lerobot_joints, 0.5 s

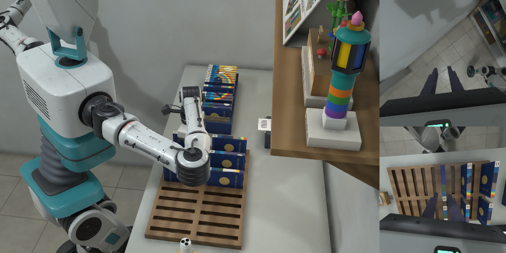R joints 86 81 -83 137 92 -92 -64, 302 -307 139, -1 0 -100, 87 50 0, 32. L joints 113 94 -95 67 81 -106 -16, 296 705 207, 0 0 -100, 21 -98 0, 32. Torso joints 324. Base. Camera -421 -1214 1191, 49 62 -62, 78 -63 -1
{"right_j1.pos": 85.7, "right_j2.pos": 81.0, "right_j3.pos": -83.4, "right_j4.pos": 136.8, "right_j5.pos": 91.6, "right_j6.pos": -92.3, "right_j7.pos": -63.9, "right_grip.pos": 25, "left_j1.pos": 113.1, "left_j2.pos": 94.1, "left_j3.pos": -95.1, "left_j4.pos": 67.4, "left_j5.pos": 81.3, "left_j6.pos": -105.6, "left_j7.pos": -15.9, "left_grip.pos": 25, "t1.pos": 324.0, "forward.pos": 0.0, "left.pos": 0.0, "turn_left.pos": 0.0}

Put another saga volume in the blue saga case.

{"right_j1.pos": 87.0, "right_j2.pos": 79.9, "right_j3.pos": -88.3, "right_j4.pos": 136.7, "right_j5.pos": 88.7, "right_j6.pos": -89.5, "right_j7.pos": -75.1, "right_grip.pos": 25, "left_j1.pos": 113.2, "left_j2.pos": 94.1, "left_j3.pos": -95.0, "left_j4.pos": 67.4, "left_j5.pos": 81.3, "left_j6.pos": -105.8, "left_j7.pos": -15.9, "left_grip.pos": 25, "t1.pos": 322.5, "forward.pos": 0.0, "left.pos": 0.0, "turn_left.pos": 0.0}
